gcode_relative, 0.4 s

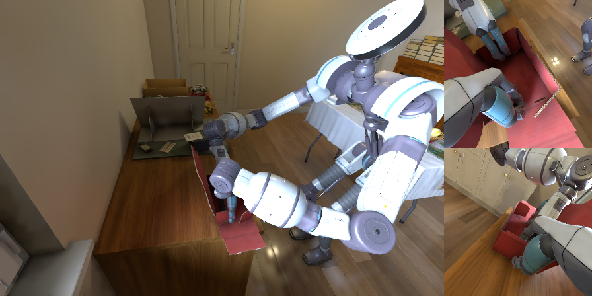R 720 16 31, -1 10 -99, 1 99 10, 18, tips 22 47 152, 30 85 154, 6 86 154. L 747 219 24, -8 38 -92, -5 92 39, 0, tips 25 -45 152, 32 -65 154, 6 -65 151. Base. Camera 926 737 726, -21 -80 -56, -97 23 4

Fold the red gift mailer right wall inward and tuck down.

T1 G91 G1 X-0.4 Y-7.3 Z2.0 A0.0 B0.0 C0.0 S2.5
